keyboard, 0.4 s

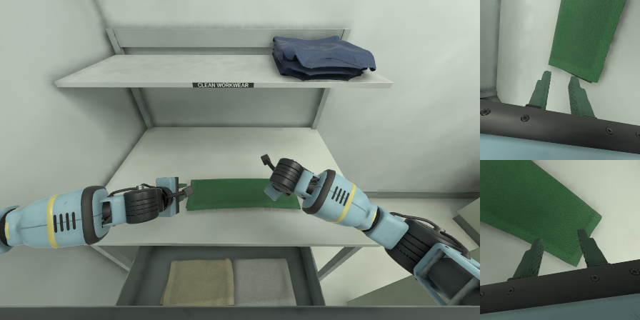R 137 515 401, 8 87 49, 69 -40 60, 53. L -202 498 374, 14 69 71, 3 71 -70, 28. Base. Head 0 43. Camera 1416, 0 68 73, 100 0 0

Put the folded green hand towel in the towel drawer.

R> a34 f7 w15 k5 e13 j6 z7 L> a1 r18 w14
